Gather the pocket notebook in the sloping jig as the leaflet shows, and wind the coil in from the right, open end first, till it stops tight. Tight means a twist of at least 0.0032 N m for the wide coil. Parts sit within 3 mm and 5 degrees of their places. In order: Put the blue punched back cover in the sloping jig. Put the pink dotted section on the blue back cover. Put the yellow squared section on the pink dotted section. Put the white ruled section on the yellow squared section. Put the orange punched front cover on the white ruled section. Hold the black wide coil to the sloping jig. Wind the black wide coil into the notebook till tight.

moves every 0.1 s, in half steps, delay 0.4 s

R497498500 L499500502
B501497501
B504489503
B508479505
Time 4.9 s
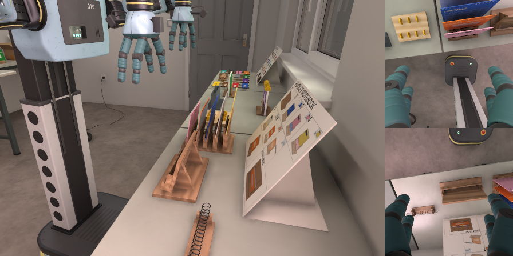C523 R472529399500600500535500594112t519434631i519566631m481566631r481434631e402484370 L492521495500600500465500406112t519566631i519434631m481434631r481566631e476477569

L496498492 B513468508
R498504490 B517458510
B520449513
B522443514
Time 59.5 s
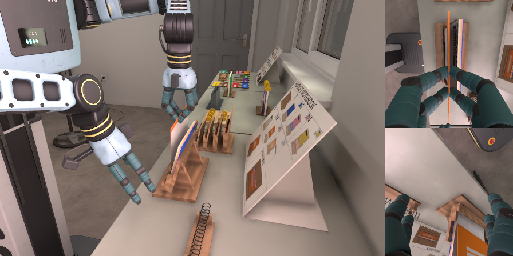C523 R467582366530593522442500581112t519434631i519566631m481566631r481434631e416507290 L493561406500600507597502476000t519505630i519495629m481495630r481505630e481483475

L499516514487500503500
L498520519485498503500
L495528516
L494532513
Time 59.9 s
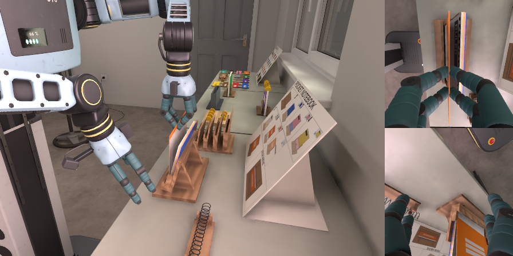C523 R467582366530593522442500581112t519434631i519566631m481566631r481434631e416507290 L492564405499600506597502476000t519505629i519495629m481495630r481505630e482484474

L492532509497500500500
L493524505
L495514503
hold
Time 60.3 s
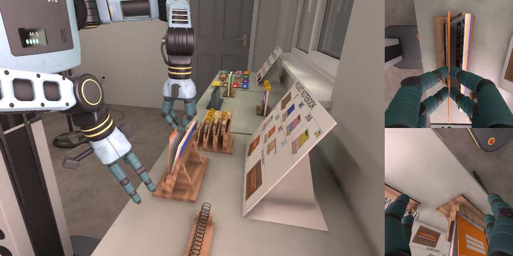C523 R467582366530593522442500581112t519434631i519566631m481566631r481434631e416507290 L492568408498600498597502477000t519505629i519495629m481496630r481505630e481487480

hold
hold
R509490486494492498500t500512500i500488500m500488500r500512500 L499498502t500487493i500520489m500521488r500478487
R517480470487484494500 L500494503t500499500i500499500m500501500r500501500
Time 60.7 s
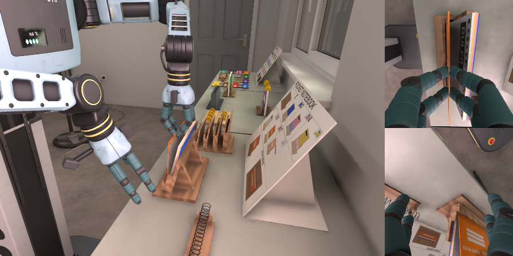C523 R467582366530593522442500582112t519434631i519566631m481566631r481434631e416507290 L491571408498600498597502477000t519505629i519495629m481496630r481505630e481489480

R529470449478476492500t500511500i500489500m500489500r500511500 L502488501t500502500i500498500m500498500r500502500e500488497
R536464437472470493500t500510499i500490499m500490499r500510499 L504482501t500504500i500496500m500496500r500504500
R543462432468466492500t500511500i500489500m500489500r500510500 L510476498t500504499i500497499m500496499r500503499
R547466430466464491500t500511500i500489500m500489500r500511500 L513472497
R547472433466462491500t500512500i500489500m500489500r500511500 L508462496500500497500i500499500m500497500r500502500
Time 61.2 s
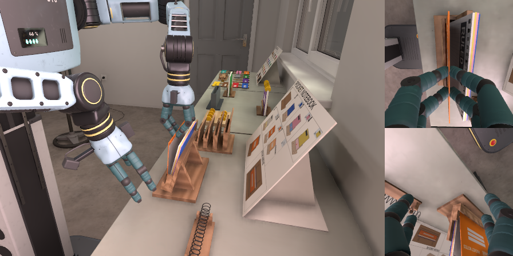C523 R468581364530593521439502579099t519443632i519558632m481558632r481442632e416506289 L491571409498600498597502477000t519506630i519494630m481495631r481506631e481489480

R548480438466462491500t500512500i500489500m500489500r500511500 L498454499499500494500t500502501i500498501m500497501r500502501
R546486444466462491500t500511500i500489500m500489500r500511500 L487462500497500482500t500502501i500497501m500497501r500502501
R543492450466464491500t500506500i500489500m500489500r500511500 L480480502495500468500t500502501
R542496455466466491500t500505500i500495500m500495500r500506500e516486505 L475502503493498458500t500502501i500498501m500498500r500502500
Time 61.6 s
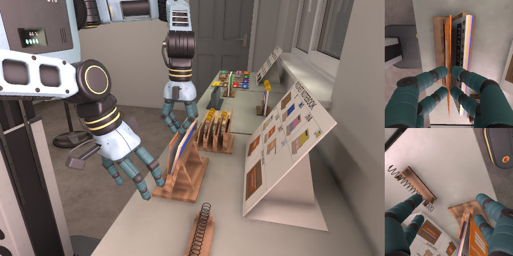C523 R475575353532594511427517566075t519455631i519546631m481546631r481453631e415501288 L493568408498600498597502477003t519510629i519490630m481491630r481510630e481487480

R541498459469468490500t500504500i500495500m500495500r500505500e516486505 L472514500491498454500
R536500465474472491500t500504499i500495499m500495499r500505499 L469524500491498454500
R528502472479478494500t500511497i500482496m500482496r500517496 L467526499490500453500
R517500483485486496500t500504499i500494499m500494499r500506499 L466526501491500454500e508508471
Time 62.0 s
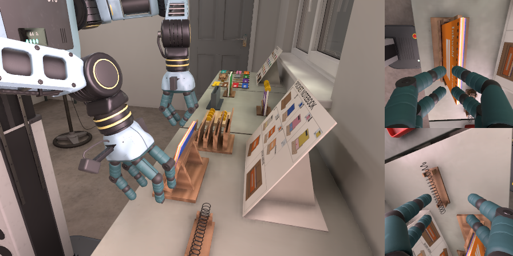C523 R483573343535594501416531544051t519468631i519534631m481534631r481465632e415499288 L492562408506600497597493477008t519512630i519488630m481488631r481512631e480483482

Rt500498500i500501500m500501500r500499500 L469526500491500457500e510514462
R501498498t500495502 L473522501492498465500
Rr500495501 L480516499493498471500
L487508500
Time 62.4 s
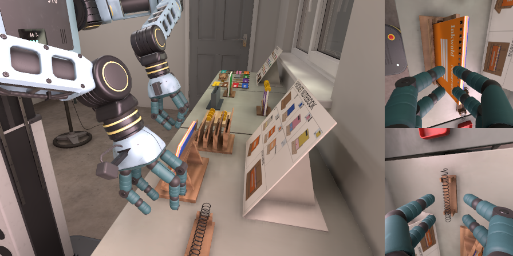C523 R489573337540591493412541524037t519473630i519527631m481527631r481473631e417497289 L489565408532595493592467479010t519513631i519487631m481487631r481513631e480482481

L492504501
hold
hold
hold
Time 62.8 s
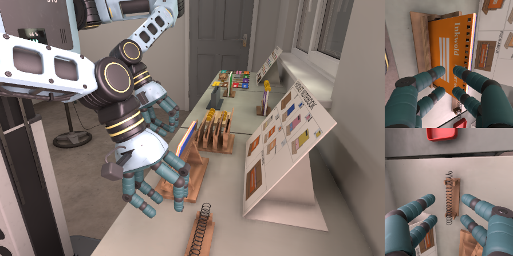C523 R491573335541591491411542520039t519472631i519527631m481527631r481473631e418496289 L485569408551585489583447481010t519513631i519487631m481487631r481513631e482484475

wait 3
R497498503
hold
hold
Lt499505502i500495502m500496502r500504502
R499500502 Lt499525504i500475504m500475504r500525504
Lt500554498i500445498m500445498r500555498
Lt500568485i500429484m500432487r500567487
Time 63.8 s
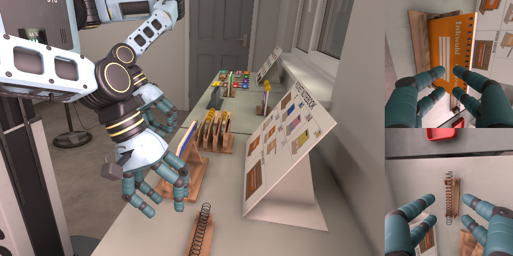C523 R490573336541591491412542520039t519472631i519528631m481528631r481472631e418496289 L484569408555583488581444482010t519513631i519487631m481487631r481513631e482486474

Lt500555480i500440479m500441480r500559480
Lt500534480i500462479m500461479r500539479
Lt500514489r500520486
Lt500506495
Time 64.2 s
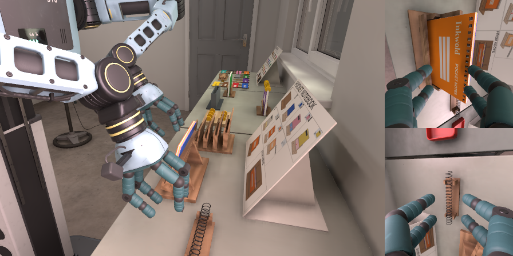C523 R491573336541591491412542520039t519472631i519528631m481528631r481472631e418497289 L484569408555583488581444482076t518549635i519456635m481456635r481544635e482486474

Lm500497497
R505510507t500504499i500496499m500496499r500504499
R517530511t500514496i500481495m500481495r500519495
R530556520t500505499i500493499m500493499r500507499
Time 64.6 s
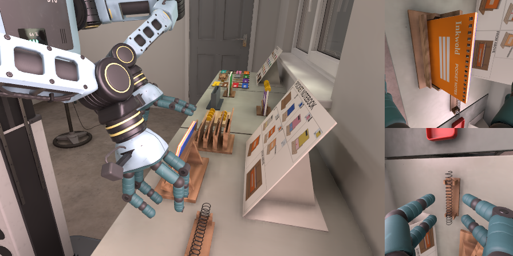C523 R491573336541591491412542520039t519472631i519528631m481528631r481472631e418497289 L484569408555583488581444482112t518592615i519408615m481407614r481593614e482486474

R543578527t500514496i500479493m500479493r500522493
R547586528t500495502i500507503m500507503r500493503
R544582525i500508503m500508503r500492503
R536572519
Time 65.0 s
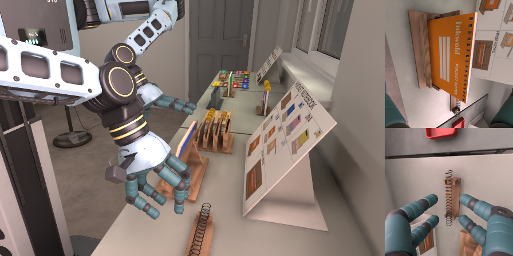C523 R492576336541591491412542520024t519480629i519519629m481519629r481481629e419497290 L484569408555583488581444482112t518595612i519408615m481407614r481594613e482486474

R528560510
R523552503
R521546499r500499500e519520524
R516538500
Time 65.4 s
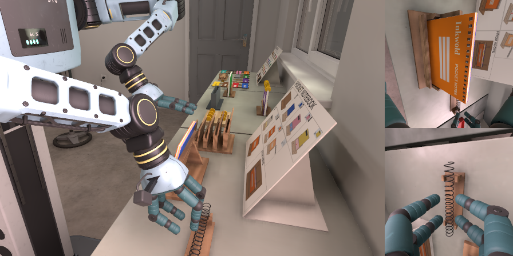C523 R500589340541591491411542520025t519478631i519520630m481520630r481481630e428504296 L484569408555583488581444482112t518595612i519408615m481407614r481594613e482486474

hold
R503510500
hold
hold
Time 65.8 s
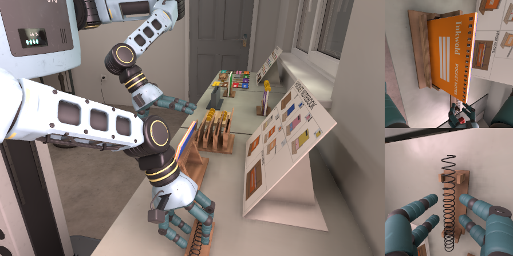C523 R504598341541591491411542520031t519476631i519523631m481523631r481477631e432509301 L484569408555583488581444482112t518595612i519408615m481407614r481594613e482486474

hold
Rt500505500i500495500m500495500r500505500
hold
Rt500505500i500495500m500495500r500505500
Rt500505500i500495500m500495500r500505500
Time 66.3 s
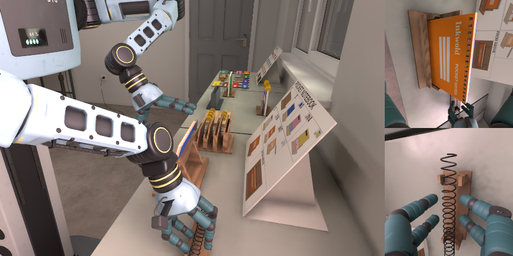C523 R505600341541591491412542520031t519476631i519523631m481523631r481477631e434510302 L484569408555583488581444482112t518595612i519408615m481407614r481594613e482485474

Rt500505500i500495500m500495500r500505500
Rt500505500i500495500m500495500r500505500
Rt500502499i500497499m500497499r500503499
Rt500505497i500491496m500491496r500509496
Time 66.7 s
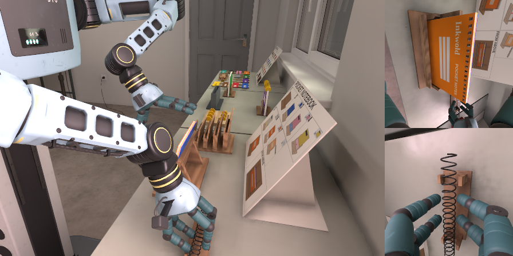C523 R505600341541591491412542520021t519481631i519519631m481519631r481481631e434510302 L484569408555583488581444482112t518595612i519408615m481407614r481594613e482485474

Rt500509496i500485494m500485494r500515494
Rt500511496i500483493m500483493r500517493
R499494502
R497476500t500510497
R496454502t500509497r500515494
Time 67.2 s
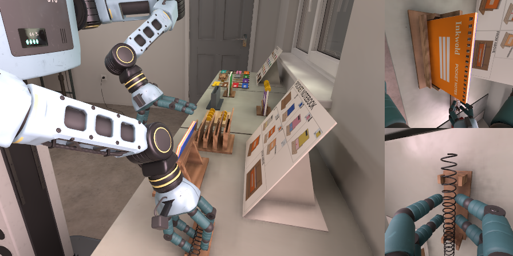C523 R505600341541591491412542520016t519484630i519516631m481516631r481484631e434510302 L484569408555583488581444482112t518595612i519408615m481407614r481594613e482486474

R488438506
R478430511
R458426520
R442420527e476462473
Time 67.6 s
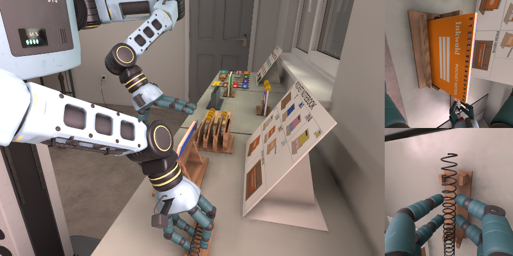C523 R505599341541591491412542520015t519485630i519516631m481516631r481485631e433510302 L484569408555583488581444482112t518595612i519408615m481407614r481594613e482485474

R428416534e475462474
R424416539e478464479
R432426542e486470486
R446440547
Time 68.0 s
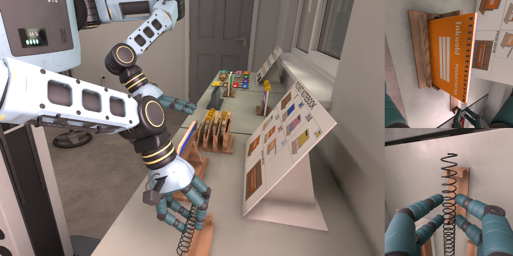C523 R501587343541591491412542520015t519485630i519516631m481516631r481485631e431505299 L484569408555583488581444482112t518595612i519408615m481407614r481594613e482486474

R468460549
R485476550
R495488537
hold
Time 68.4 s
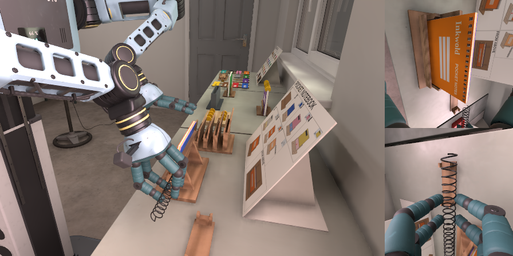C523 R490574349542590491412543520015t519485630i519516631m481516631r481485631e427499294 L484569408555583488581444482112t518595612i519408615m481407614r481594613e482485474

hold
hold
hold
R502502510502498507500
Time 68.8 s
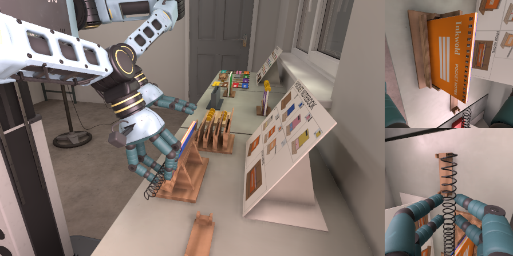C523 R487570356541591491412542520015t519485630i519516631m481516631r481485631e429498296 L484569408555583488581444482112t518595612i519408615m481407614r481594613e482486474

R506502518505498517500
R509502520507498526500
R509500520508500535500
R509498515508500540500
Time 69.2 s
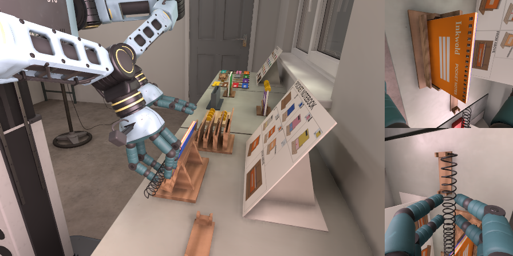C523 R487570356541591491412542520015t519485630i519516631m481516631r481485631e430498297 L484569408555583488581444482112t518595612i519408615m481407614r481594613e482486474

R506498512510500544500
R504498508512500546500
R502498504510500544500
R502498504511500543500
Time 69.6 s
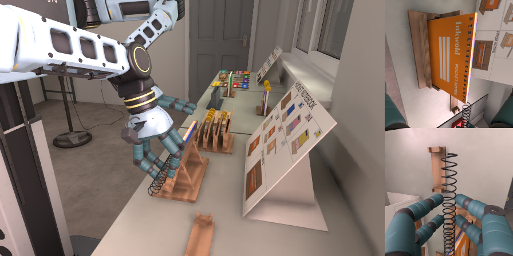C523 R488571359527596494406528520015t519485630i519516631m481516631r481485631e433498299 L484569408555583488581444482112t518595612i519408615m481407614r481594613e482486474

R503498503510500542500
R503498503510500542500
R503500503509498543500
R502500504509500543500
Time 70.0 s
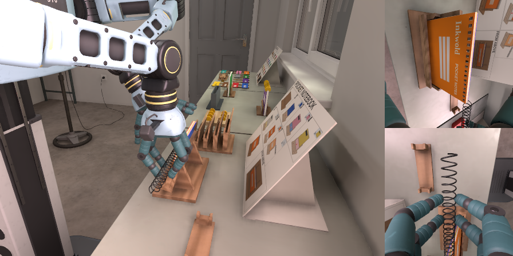C523 R489571360502600500402502521015t519485630i519516631m481516631r481485631e438498304 L484569407555583488581444482112t518595612i519408615m481407614r481594613e482486474

R502502504509500543500
R502500504510500542500
R503502503510500542500
R502502501509500543500
